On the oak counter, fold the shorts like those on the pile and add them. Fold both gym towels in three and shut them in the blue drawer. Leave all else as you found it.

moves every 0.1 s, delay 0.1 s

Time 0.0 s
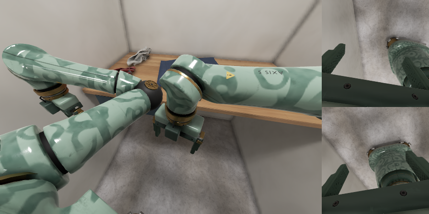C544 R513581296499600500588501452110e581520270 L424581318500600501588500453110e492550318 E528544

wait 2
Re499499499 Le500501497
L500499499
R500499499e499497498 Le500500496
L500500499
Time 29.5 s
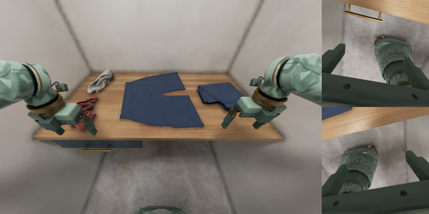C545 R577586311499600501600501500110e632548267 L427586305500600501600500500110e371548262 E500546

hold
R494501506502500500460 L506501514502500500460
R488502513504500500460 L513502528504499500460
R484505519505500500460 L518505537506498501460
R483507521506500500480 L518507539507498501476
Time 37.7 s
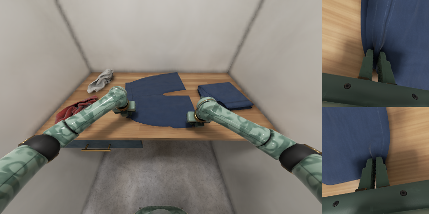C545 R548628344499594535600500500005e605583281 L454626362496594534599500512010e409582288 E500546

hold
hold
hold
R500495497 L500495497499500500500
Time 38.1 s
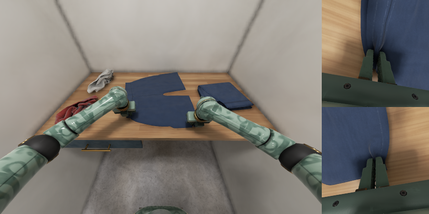C545 R548628344499594534600500500004e605583281 L454626362496594535599500512010e409582287 E500546

R500489493 L500489493
R500485490 L499484490499500500500
R499485487499500499500 L499485487
R500487483498500499500 L500487484498500500500
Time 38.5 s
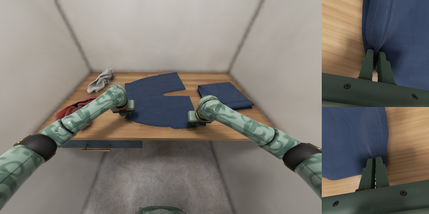C545 R548622340500594534600500500004e607580281 L453620358496594534599500512009e406580287 E500546

R500490480497500500500 L500490480496500500500
R500492474496500500500 L500491474496500500500
R500493469495500500500 L500491469495500499500
R500493465495500500500 L500492465495500499500
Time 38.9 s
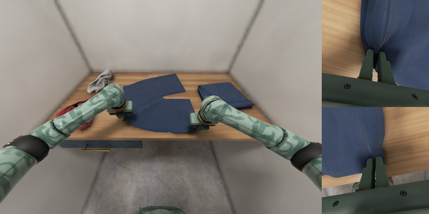C545 R548619330500596530600500500004e611578279 L454617347497596529599500512009e402579285 E500546

R501494463494500499500 L500494463495500500500
R501496463494500499500 L500496463494500500500
R500497464494500500500 L500496464493500499500
R500498465494500500500 L500496466493500499500
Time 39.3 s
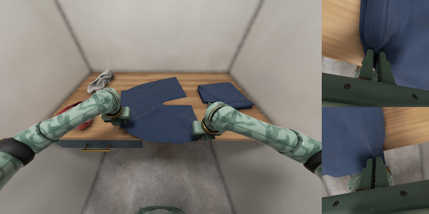C545 R548617315500597523600500500004e615575277 L454615332497598522599500512009e395576281 E500546

R501498467493499500500 L500497468494500499500
R500498470494500500500 L500498470494500500500
R500499472495500500500e503499497 L500498472495500500500e493497495
R500500475495500499500 L500498475495500500500
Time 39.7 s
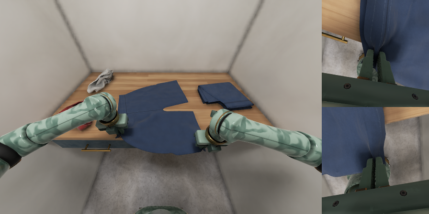C545 R548616302500599515600500500004e617573276 L454614320498599514599500512009e391573279 E500546

R501500477495500500500 L500499477496500499500
R501499480496500500500 L499499480496500499500
R500499481497500500500 L500500482496500500500
R500499488 L500499489
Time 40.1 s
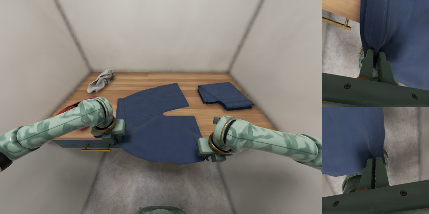C545 R548616294500600510600500500004e619572275 L454614311499600509599500512009e389572278 E500546

R500500496
hold
hold
L500500499
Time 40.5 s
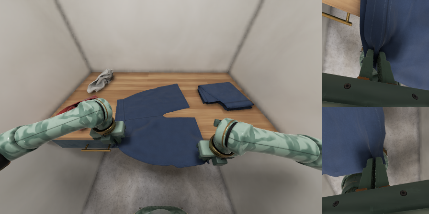C545 R548616293500600509600500500004e619572275 L454613310499600508599500512009e389571278 E500546

hold
hold
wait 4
R499492501499499499500 L500498500
R498483504 L499496501
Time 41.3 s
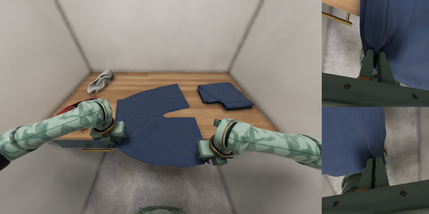C545 R548615293500600509600500500004e619572275 L454614310499600508599500512009e389572278 E500546

R497478506500498500500 L498495501
R497477507500498500500 L498494501
R497475508500498500500 L499493501
R496474510500498500500e495483514 L499493502
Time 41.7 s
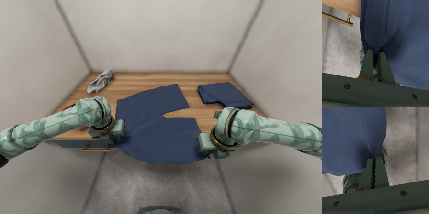C545 R547605296500600509600500503004e617564282 L453611311499600508599500512009e388570278 E500546

R495472513500498500500e493482514 L499494502
R495470515500498500500e493480515 L499493502501500500500
R495470517500497500500 L498492502
R495471519500497499500 L498492502
